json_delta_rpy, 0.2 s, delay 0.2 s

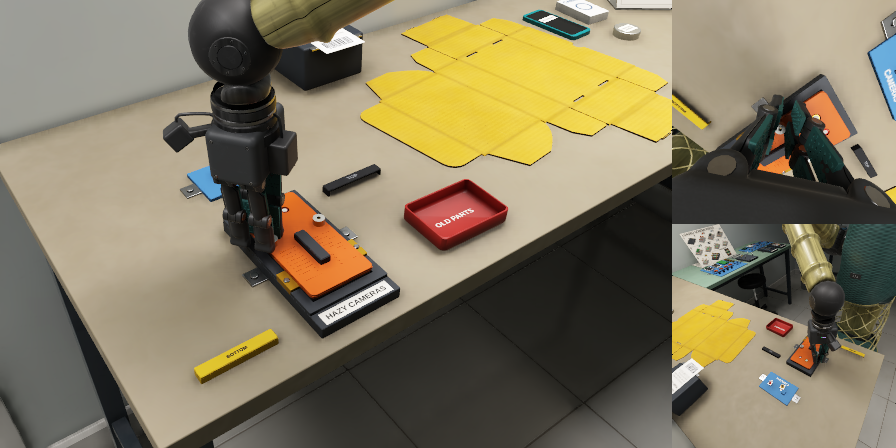R 751 127 47, 0 -1 -100, 69 -72 1, 14. Base. Camera 205 328 536, 67 -37 -64, -48 -88 1

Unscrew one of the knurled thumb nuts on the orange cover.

{"arm": {"position": {"x": -6.3, "y": 1.7, "z": 0.0}, "rotation": {"roll": 0.2, "pitch": 0.0, "yaw": 22.9}, "grip": 0.08}}
